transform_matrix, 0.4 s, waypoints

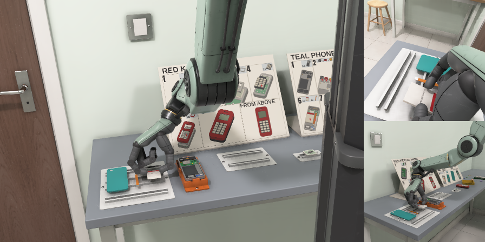R 364 -301 824, -17 40 -90, 92 38 0, 18, tips 23 29 130, 23 80 131, 8 52 78, -13 49 70. Base. Camera 8 562 1350, 27 -89 -37, -96 -26 -6
matrix: -0.346 0.923 -0.168 0.364 0.833 0.384 0.398 -0.301 0.432 -0.002 -0.902 0.824; gripper: 0.018; thumb: 0.023 0.029 0.130; index: 0.023 0.080 0.131; middle: 0.008 0.052 0.078; ring: -0.013 0.049 0.070
base: 0.000 0.000 0.000

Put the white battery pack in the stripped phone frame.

matrix: -0.346 0.923 -0.167 0.360 0.835 0.384 0.393 -0.303 0.427 -0.003 -0.904 0.835; gripper: 0.003; thumb: 0.023 0.035 0.127; index: 0.024 0.072 0.128; middle: 0.008 0.053 0.076; ring: -0.014 0.050 0.069
